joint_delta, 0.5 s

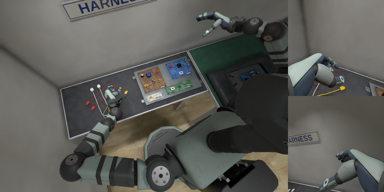R joints 138 92 79 118 51 -9 -10, 480 -306 456, 36 80 -48, 93 -36 9, 81, tips 13 -10 103, 18 89 104, 3 90 105, -11 90 102. L joints 98 59 47 120 -13 43 -22, 547 170 172, 46 -67 -58, -85 -52 -7, 17, tips 12 -19 104, 12 -60 105, 5 -37 62, -8 -34 56. Torso joints 763. Base. Camera 163 221 985, 29 -19 -94, -53 -85 1

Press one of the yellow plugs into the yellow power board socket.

R500500500500500500500500 L359389466455373596484501t500501500i500499500m500500500r501500500 B500500500
